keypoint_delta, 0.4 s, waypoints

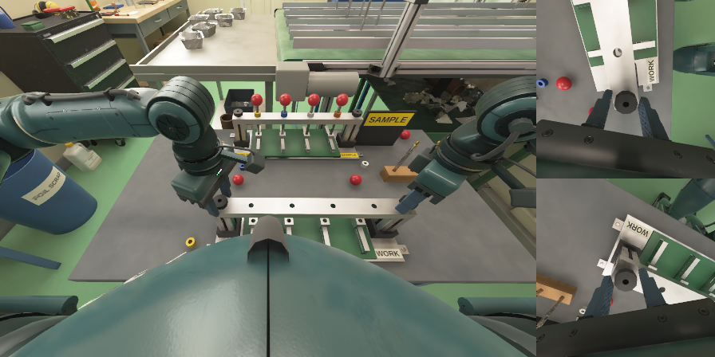R 298 326 197, 0 100 0, -79 0 -62, 40. L -102 327 198, 0 100 0, -38 0 -93, 40. Base. Head 0 52. Camera 475, 0 78 62, 100 0 0

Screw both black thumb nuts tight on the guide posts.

R501500500472500465526500534 L500500500506500543493500456 B500500500
